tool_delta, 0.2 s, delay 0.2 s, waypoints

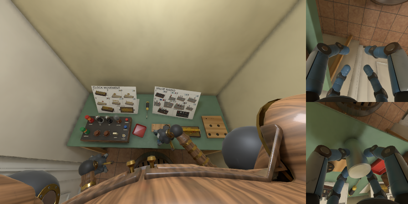R 64 903 232, -29 95 13, -87 -31 39, 56, tips 0 -37 179, 37 0 179, 0 38 180, -37 0 179. L -418 956 37, -18 98 12, 78 22 -59, 59, tips 0 40 179, 39 0 179, 0 -39 179, -39 0 179. Base. Camera 992, 0 84 54, 100 0 0

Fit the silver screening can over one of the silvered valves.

R500500500501500500482t500513495i483500494m500481493r518500493 L500500500500500500501t500500500i500500500m500500500r500500500 B500500500
